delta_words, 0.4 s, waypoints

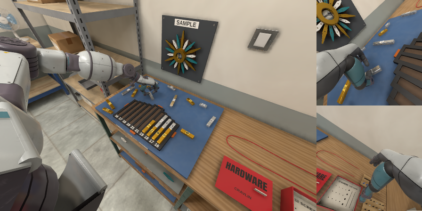R 606 299 10, 0 100 0, 63 0 78, 119, tips 21 -14 152, 30 130 154, 6 130 155. L -54 570 707, 12 99 5, -92 13 -38, 8, tips 24 -38 133, 26 -79 135, 8 -54 92. Base. Head 39 44. Camera 618, 0 70 72, 100 0 0

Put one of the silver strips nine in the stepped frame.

R right 0 L down 20 away 1 open 1t500498500i500502500m500499500 B500500500
